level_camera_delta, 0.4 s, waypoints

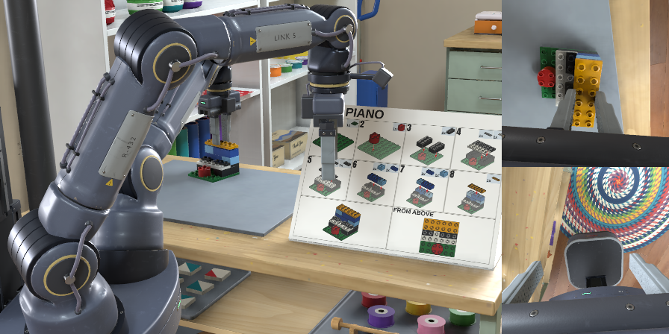R 119 385 1331, 0 100 0, -13 0 -99, 110. L -94 541 2124, 0 100 0, 70 0 71, 24. Base. Camera 642, -1 28 96, 100 3 0

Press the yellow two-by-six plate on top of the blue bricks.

R500500499 L500522499499500500476 B500500500
